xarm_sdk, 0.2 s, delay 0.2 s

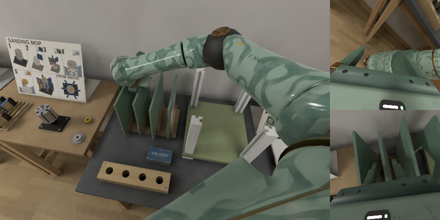R 604 -214 1032, 45 -38 -81, -64 -77 1, 40. L 110 351 786, 54 -57 -62, -41 -82 40, 110. Base. Head -30 51. Camera 93 -38 1515, 55 -31 -78, -50 -87 0
right.set_servo_cartesian([603.8, -213.5, 1032.4, 179.5, -36.0, -39.8])
right.set_gripper_position(308)
left.set_servo_cartesian([109.8, 350.9, 785.9, 146.8, -42.4, -2.8])
left.set_gripper_position(850)
base.move(0.0, 0.0, 0.0)
head.move(-29.9, 50.9)

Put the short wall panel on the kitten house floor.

right.set_servo_cartesian([602.7, -212.7, 1017.3, 179.7, -36.1, -39.7])
left.set_servo_cartesian([109.6, 350.9, 785.9, 146.8, -42.5, -2.8])
base.move(0.2, -0.2, 0.0)
